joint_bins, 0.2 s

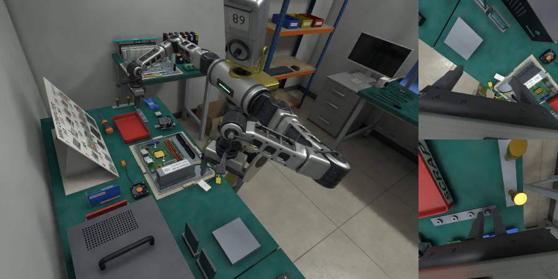R joints 89 88 -106 107 -95 73 20, 345 -442 24, 0 0 -100, 1 -100 0, 20. L joints 107 78 -87 120 103 -105 74, 340 331 220, 1 0 -100, 50 -87 0, 106. Torso joints 370. Base. Camera 677 675 777, -47 -60 -64, -84 52 13

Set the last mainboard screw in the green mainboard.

128 128 128 128 128 128 128 0 128 128 128 128 128 128 128 245 128 128 128 128
